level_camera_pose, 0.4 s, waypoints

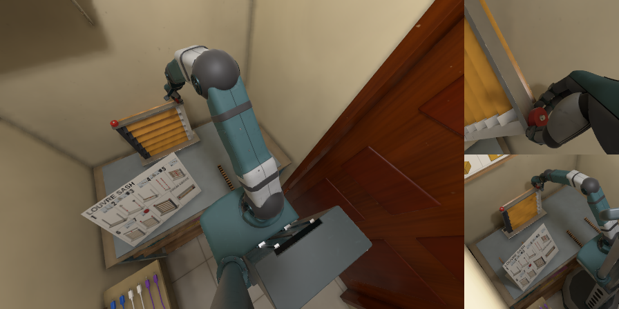R -285 555 665, 12 98 14, -75 0 66, 27, tips 14 26 124, 21 69 125, 4 68 125. Base. Camera 1695, 0 86 51, 100 0 0
R429639416512598514425500566027t500500500i500500500m500500500 B500500500

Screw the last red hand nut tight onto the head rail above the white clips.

R429639417478597494472499596009t504514497i500492499m500496499
